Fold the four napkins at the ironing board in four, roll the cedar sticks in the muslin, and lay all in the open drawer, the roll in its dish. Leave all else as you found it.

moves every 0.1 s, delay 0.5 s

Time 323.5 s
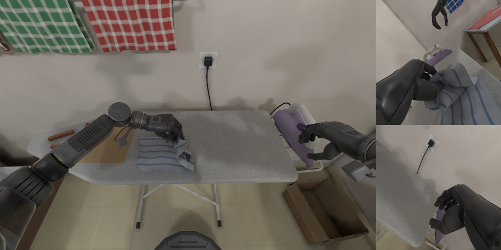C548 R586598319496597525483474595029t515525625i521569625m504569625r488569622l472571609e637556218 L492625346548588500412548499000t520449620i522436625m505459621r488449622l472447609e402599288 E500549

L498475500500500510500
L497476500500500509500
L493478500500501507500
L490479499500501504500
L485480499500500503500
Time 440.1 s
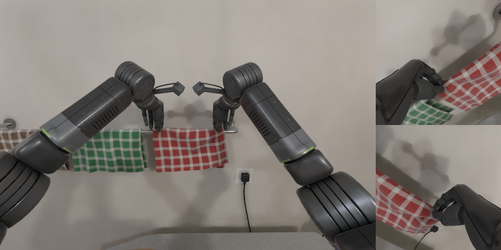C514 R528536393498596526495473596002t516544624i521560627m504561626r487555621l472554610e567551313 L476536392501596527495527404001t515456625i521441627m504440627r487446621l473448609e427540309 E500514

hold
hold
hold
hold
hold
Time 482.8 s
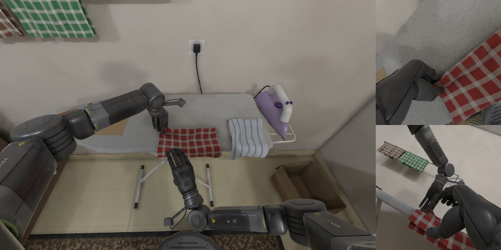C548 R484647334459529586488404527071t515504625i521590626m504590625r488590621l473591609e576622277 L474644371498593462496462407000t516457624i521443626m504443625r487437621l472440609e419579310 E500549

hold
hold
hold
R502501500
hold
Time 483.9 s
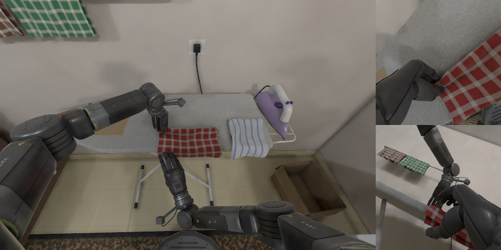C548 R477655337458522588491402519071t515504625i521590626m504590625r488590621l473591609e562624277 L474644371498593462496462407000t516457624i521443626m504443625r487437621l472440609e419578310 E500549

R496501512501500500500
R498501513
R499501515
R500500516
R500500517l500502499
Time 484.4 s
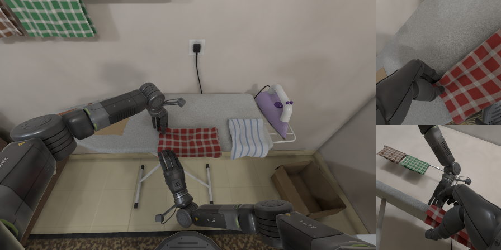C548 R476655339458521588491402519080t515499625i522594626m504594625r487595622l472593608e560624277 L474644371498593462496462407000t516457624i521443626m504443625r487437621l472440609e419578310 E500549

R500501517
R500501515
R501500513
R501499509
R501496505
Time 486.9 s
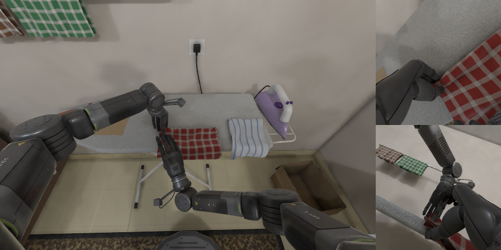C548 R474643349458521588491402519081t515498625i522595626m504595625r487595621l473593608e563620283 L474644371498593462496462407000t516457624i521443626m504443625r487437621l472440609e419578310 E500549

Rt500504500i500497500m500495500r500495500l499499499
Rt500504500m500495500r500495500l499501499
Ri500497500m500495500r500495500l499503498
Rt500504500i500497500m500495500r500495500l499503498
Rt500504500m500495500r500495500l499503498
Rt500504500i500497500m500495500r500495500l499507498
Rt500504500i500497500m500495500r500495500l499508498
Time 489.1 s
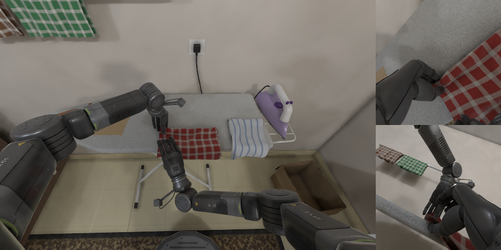C548 R475643348458521588491402519041t516514625i521575626m504566625r488566622l472590609e563620283 L474644371498593462496462407000t516457624i521443626m504443625r487437621l472440609e419578310 E500549

Rt499507500m500495500r500495500
R500500501t499507500i500496500m500495500r500495500
Rt499507500i500494500m500495500r500495500
Rt499509500i500494500m500494500r500495500
Rt499510499i500494500m500494500r500495500
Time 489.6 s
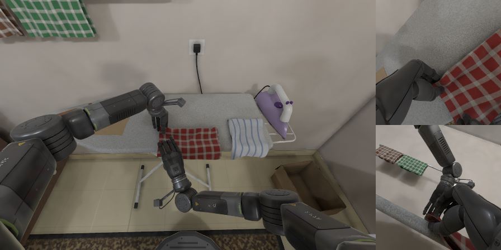C548 R475643348458521588491402519029t516518625i521565625m504558625r488559622l472590609e563620283 L474644371498593462496462407000t516457624i521443626m504443625r487437621l472440609e419578310 E500549

Rt499511499i500494500r500496500
Rt499512499i500494500r500497500
Ri500493499
Rt499511499
Rt498512499
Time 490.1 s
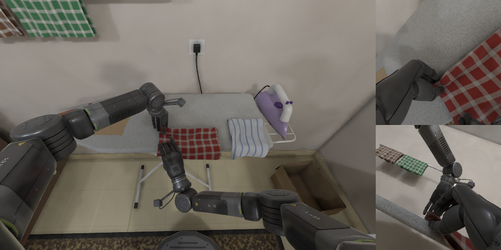C548 R474643348458521588490402519018t516520625i521557626m504550626r488551622l472590609e563620283 L474644371498593462496462407000t516457624i521443626m504443625r487437621l472440609e419578310 E500549

R501500503t498512499
R501501503t498513498
R501501503t498514498
R500501503t498514498
R500501503t498514498
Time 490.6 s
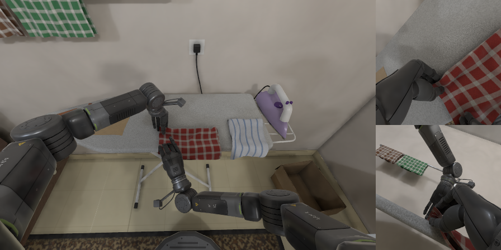C548 R474643348458522588490402519006t517526626i521548625m504546626r488547622l472590609e563620283 L474644371498593463496462407000t516457624i521443626m504443625r487437621l472440609e419579310 E500549

R500501503t498515498
R500502502501500501500t499511498
R500503498t500514495i500495498m500497498
R501504497t501521493i499491496m501495497
R501504497t501524492i499490496
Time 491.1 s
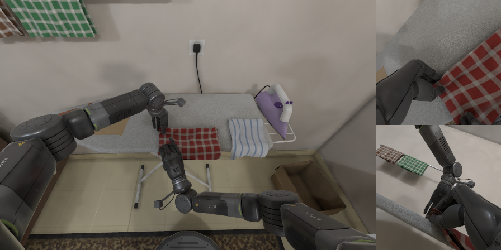C548 R475644348457522588490402519000t517531627i521546624m504546626r488547622l472590609e563621283 L474644371498593463496462407000t516457624i521443626m504443625r487437621l472440609e419579310 E500549

Rt501522494i499492497
R501504499t501523493i499491497
R500504499t501523492i499490496
R500504499m500494497
R500504498
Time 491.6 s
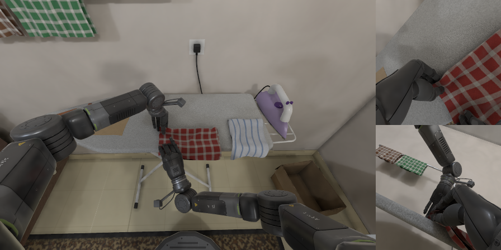C548 R475645348458520588491402518000t516536626i521548625m504547626r488547622l472590609e562621282 L474644371498593462496462407000t516457624i521443626m504443625r487437621l472440609e419578310 E500549

R500504498
R500505498
R501505499
R501505498
R501506498
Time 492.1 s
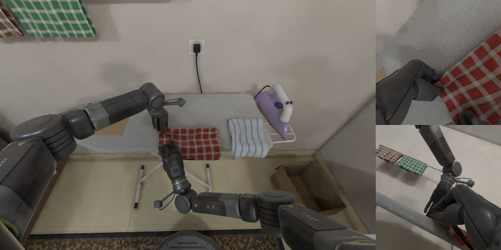C548 R475645348458520588492402518000t516539626i522551626m504549626r488547622l472590609e561621282 L474644371498593462496462407000t516457624i521443626m504443625r487437621l472440609e419578310 E500549

hold
R501507499
hold
R501507499
hold
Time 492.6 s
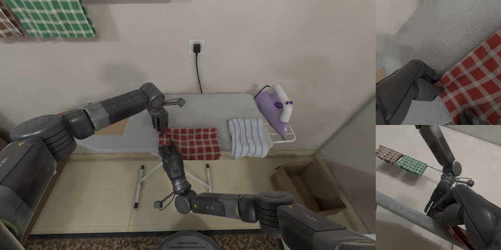C548 R475646348457520588492402518000t516540626i522552626m503549626r488547622l472590609e561621282 L474644371498593463496462407000t516457624i521443626m504443625r487437621l472440609e419579310 E500549

hold
hold
hold
hold
hold
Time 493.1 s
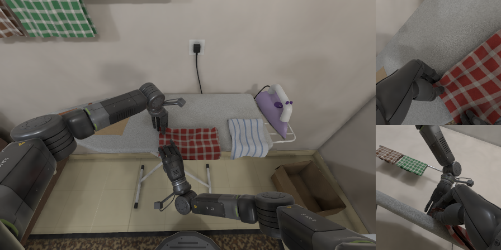C548 R475647347457519588492402518000t516541625i522552626m503549627r488547622l472590609e561621282 L474644371498593463496462407000t516457624i521443626m504443625r487437621l472440609e419579311 E500549

hold
hold
hold
hold
R501498500499500503500 L501496500499500501500
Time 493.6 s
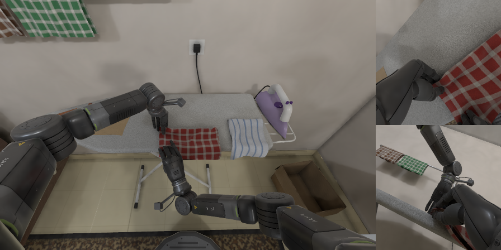C548 R475647347458520588491402518000t516541625i522552626m503550627r488548622l472590609e561621282 L474644371498593462496462407000t516457624i521443626m504443625r487437621l472440609e419579310 E500549

R502493501499500505500 L502491501498500502500
R503485501499500508500 L503483502498500503500
R504479502500500510500t501517494i498487495 L504479501498500504500
R505475500500500512500t500513496i498490496m501495497 L505475501498500505500
R506473500500500512500t500511497i498491497e508495506 L507473501499500505500e509480508
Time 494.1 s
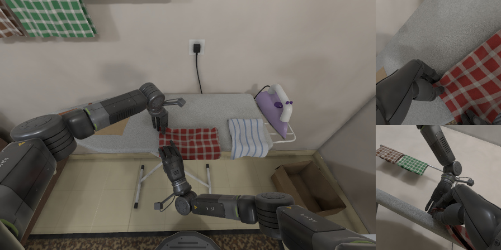C548 R475647347458520588491402518000t516541625i522552626m503550627r488548622l472590609e561621282 L474644371498593462496462407000t516457624i521443626m504443625r487437621l472440609e419579310 E500549

R507472500500500511500 L508471501500500505500
R508472501500500511500m501495498 L509471500500500505500
R509472501501501511500 L509471500500500504500
R509472501501501511500 L510471501500500504500
R509472501500500511500 L510471501500500504500
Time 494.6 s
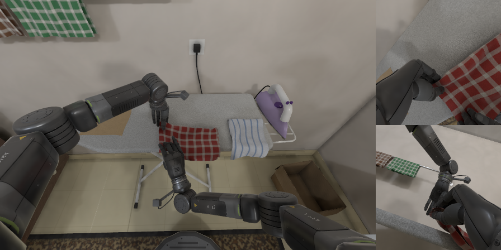C548 R476639348455515588505402520000t516540626i523552626m503549627r488547622l472590609e563621282 L475635372493591459499459409000t516457624i521443626m504443625r487437621l472440609e422574313 E500549

R510472501500500511500 L510471500500500505500
R509472500500500510500 L510471500500500504500
R509472500501500510500 L510471500500500504500
R509472500501500508500 L509472500500500503500
R508472500500500507500e508494506 L509471500500501503500
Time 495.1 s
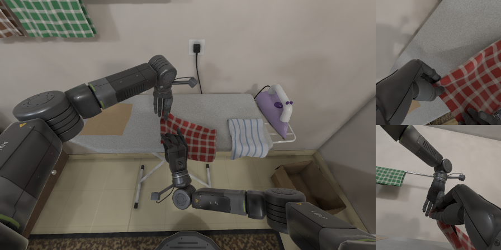C548 R480625348453506588524405520000t516540626i522552626m504549627r488547622l472590609e567619284 L479620372486590459502459409000t516457624i521443626m504443625r487437621l472440609e427565316 E500549

R508472500500500506500e508493507 L508472500
R508472501500500505500 L509471500500500502500
R508472500501500505500 L508471500500500502500e515478501
R507472500501500506500 L509471500500500503500e517478500
R508472500500500506500 L508471500500500503500e517478499
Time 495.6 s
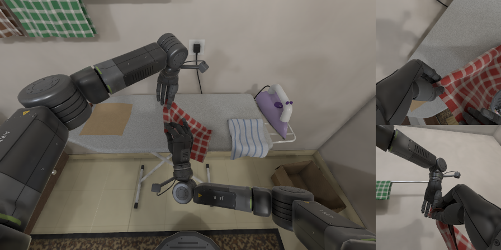C548 R484610349453498588540410520000t516540626i522552626m504549627r488547622l472590609e571618285 L484605373480589459505459409000t516457624i521443626m504443625r487437621l472440609e434557318 E500549

R508472500500500505500 L508472500
R508473500500500505500 L507473500500500502500
R506477500500501505500 L506477499
R504482499500500504500 L506481499500500502500
R503488499501500502500 L503487499
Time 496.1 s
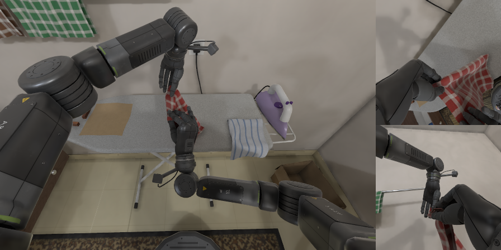C548 R488595350453494588548415520000t516540626i522552626m504549627r488547622l472590609e575615287 L487590374476588459506459409000t516457624i521443626m504443625r487437621l472440609e441548319 E500549

R502494499501500501500 L502493499
hold
R499500499
hold
hold
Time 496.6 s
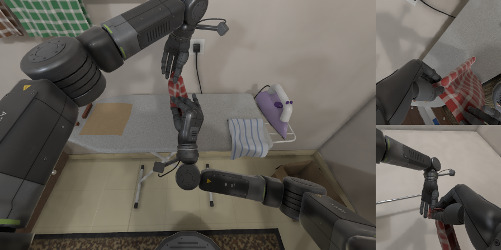C548 R491582350454490588556419520000t516540626i522552626m504549627r488547622l472590609e576614288 L491577374474587459508459409000t516457624i521443626m504443625r487437621l472440609e449540318 E500549

hold
hold
R499501498
hold
hold
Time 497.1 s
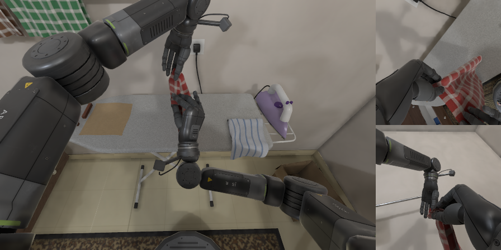C548 R492580350454489588556420520000t516540626i522552626m504549627r488547622l472590609e576613289 L492575374473587458508459409000t516457624i521443626m504443625r487437621l472440609e450539318 E500549

hold
hold
hold
hold
hold
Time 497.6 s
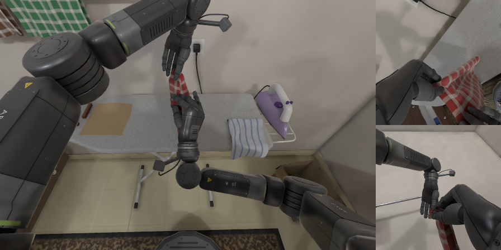C548 R492580350454489588556420519000t516540626i522552626m504549627r488547622l472590609e576614289 L492575374473587459508459409000t516457624i521443626m504443625r487437621l472440609e450539318 E500549

hold
hold
hold
R494501499e495497504 L493502499
R487502499e488498505 L487503499
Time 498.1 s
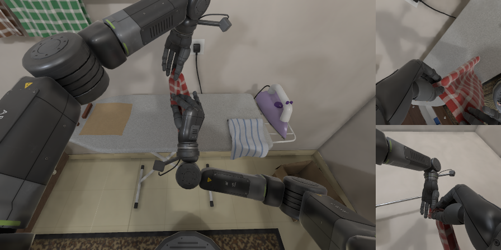C548 R492580350454489588556420519000t516540626i522552626m504549627r488547622l472590609e576614289 L492575374473587458508459409000t516457624i521443626m504443625r487437621l472440609e450539318 E500549

R480504499e481500505 L479505499
R476506499 L476507498
R476507498 L476508498501500499500
R480508498 L480509499
R488509499 L487510499
R496509499 L495510499
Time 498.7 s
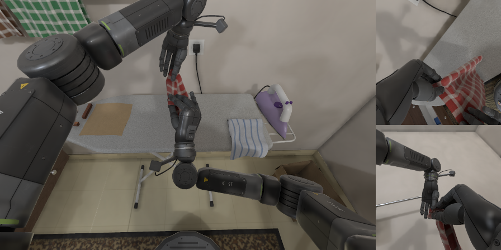C548 R489580350454489588556420519000t516540626i522552626m504549627r488547622l472590609e574613290 L488576374473587459508459409000t516457624i521443626m504443625r487437621l472440609e448539318 E500549

R505511499 L505511499500500501500
R512512499500500501500 L513512499
R520513499500500502500 L520513498
R523514499 L524513498
R526515499500500501500e522498496 L525514499500500501500
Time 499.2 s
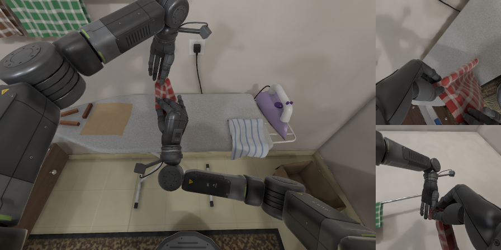C548 R480584350454489588556420519000t516540626i522552626m504549627r488547622l472590609e565615290 L479580374474588459507460409000t516457624i521443626m504443625r487437621l472440609e438542318 E500549

R525514499500500501500 L525514499
R523513499500500501500 L523513499
R520513499500500501500 L520513499501500500500
R519513499 L519513499e520498499
R519514499 L519513499e521495498
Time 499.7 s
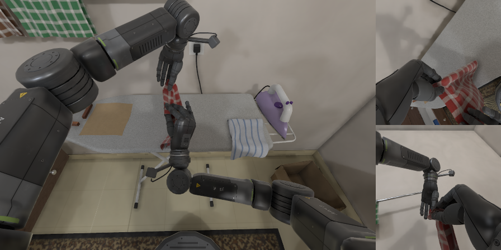C548 R487590350454489588558421520000t516540626i522552626m504549627r488547622l472590609e570616287 L487586374473587459508460409000t516457624i521443626m504443625r487437621l472440609e442545319 E500549

R519514499 L519512499e521496497
R519514499 L519513499
R519513499 L519513499
R518514499 L518514499
R516513499 L517513499
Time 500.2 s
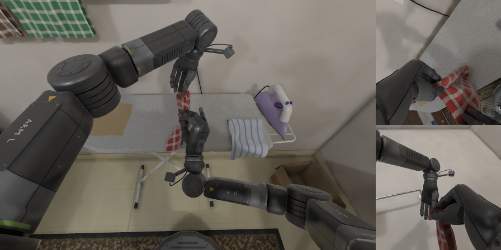C548 R498597350454488588559421520000t516540626i522552626m504549627r488547622l472590609e579616284 L498594374472587459508460409000t516457624i521443626m504443625r487437621l472440609e453548319 E500549

R515511499 L515511499
R511509499 L511508499
R508507499 L507506499
R503504499 L503504499
hold
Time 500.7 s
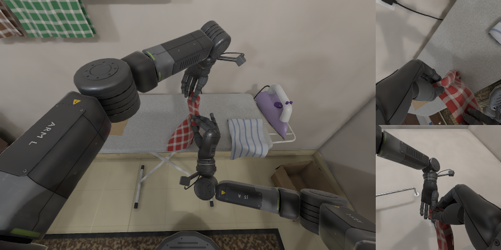C548 R508603350455488588559422520000t516540626i522552626m504549627r488547622l472590609e587615281 L508600374472587459508460409000t516457624i521443626m504443625r487437621l472440609e464549317 E500549

hold
hold
hold
hold
hold
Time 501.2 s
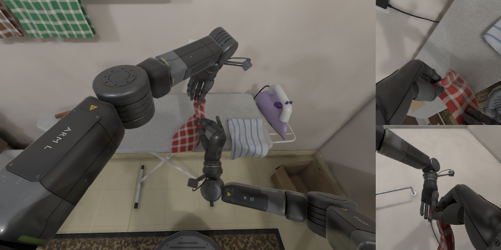C548 R513606350454488588559422520000t516540626i522552626m504549627r488547622l472590609e590615279 L512603375472587460508460409000t516457624i521443626m504443625r487437621l472440609e472551315 E500549

L498500498
hold
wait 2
B500499500
B500492500
B500480501
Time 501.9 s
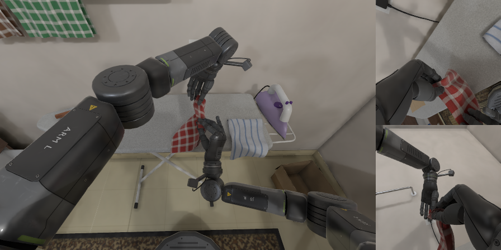C548 R513606350455488588559422520000t516540626i522552626m504549627r488547622l472590609e590615279 L512603374472587460508460409000t516457624i521443626m504443625r487437621l472440609e472551315 E500549

B500466502
B500455502
B500450502
B500452502
B500460502
B500472501
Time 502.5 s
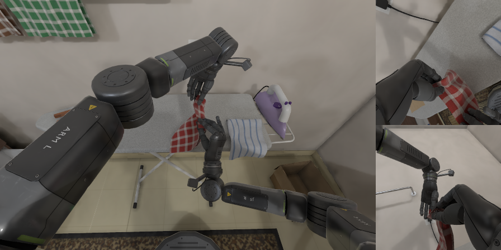C548 R513606350455488588558421520000t516540626i522552626m504549627r488547622l472590609e593615279 L513603374473587460508460409000t516457624i521443626m504443625r487437621l472440609e474551315 E500549

B500487500
hold
hold
hold
hold
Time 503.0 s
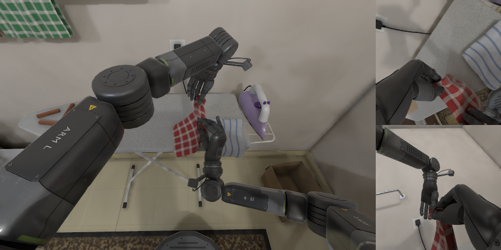C548 R512607350455488588559422520000t516540626i522552626m504549627r488547622l472590609e588615279 L512603374471587460508460409000t516457624i521443626m504443625r487437621l472440609e469551315 E500549

hold
hold
hold
hold
hold
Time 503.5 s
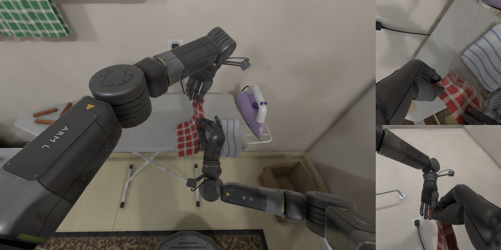C548 R512606350454488588558421520000t516540626i522552626m504549627r488547622l472590609e591615279 L512603375473587459508460409000t516457624i521443626m504443625r487437621l472440609e472551316 E500549

hold
hold
R503503499 L503503498
R505507499500500499500 L505506498
R507511498500500497500 L507511498500500499500
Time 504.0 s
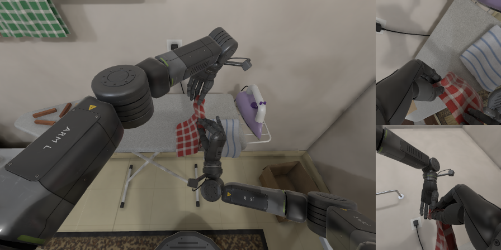C548 R513607350455488588559422520000t516540626i522552626m504549627r488547622l472590609e590615279 L512603375472587460508460409000t516457624i521443626m504443625r487437621l472440609e471551315 E500549

R508514498500500497500 L508514498
R507516498500501496500 L508516498500501498500
R505517499501501496500 L506517498
R502518499501500494500 L501518498500500498500
R499519499500500493500 L498519499500500497500
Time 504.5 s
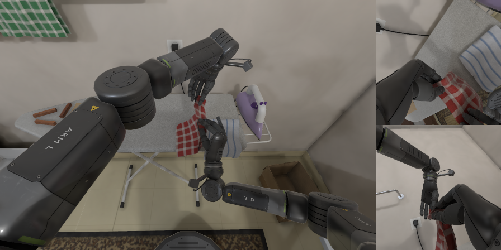C548 R514608350455488588559421520000t516540626i522552626m504549627r488547622l472590609e591615279 L513604374472587460508460409000t516457624i521443626m504443625r487437621l472440609e473552315 E500549

R495519499500500492500 L493519499500500496500
R491519498500500491500 L491519498500500496500
R489519498500500490500 L488519498500500496500
R488518498500500490500 L487519498500500496500
R488518499500500490500 L486518499500500496500
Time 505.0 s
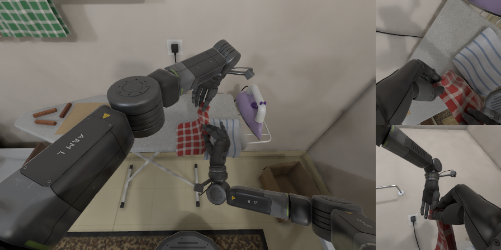C548 R517615350454491588553417519000t516540626i522552626m504549627r488547622l472590609e592615277 L517612374474588459506460409000t516457624i521443626m504443625r487437621l472440609e476556313 E500549

R487517499499500490500 L486517499500500496500
R485515499499500491500 L486516499500500496500
R485514499500500491500 L485515499500500496500
R484514500500500491500 L483514499500500496500e477503503
R483514500500500491500 L482514499500500496500e476504502
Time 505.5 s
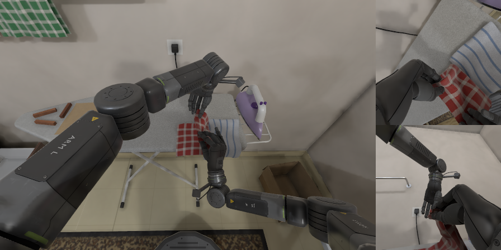C548 R513625350454498589539410518000t516540626i522552626m504549627r488547622l472590609e590616277 L513621374480589459504459409000t516457624i521443626m504443625r487437621l472440609e466562316 E500549

R482513499500500491500 L482514499500500496500
R482513499500500491500 L482514499500500496500
R484513499500500490500e491499506 L483513499500500496500
R484514499500500490500 L483514499500500496500
R486512499500500491500 L485513499500500497500
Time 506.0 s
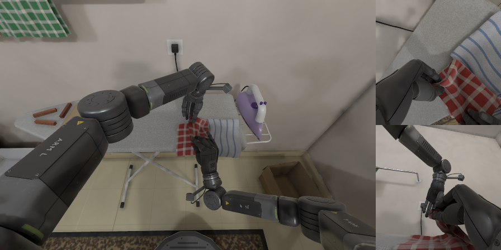C548 R507633350454506589524405519000t515540626i522552626m504549627r488547622l472590609e586618278 L507629374486590459501459409000t516457624i521443626m504443625r487437621l472440609e455567318 E500549

R487512499500500492500 L486512499500500497500
R490509499500500493500 L490510498500500497500
R493507499500500495500 L492507498
R496504499
L499501499
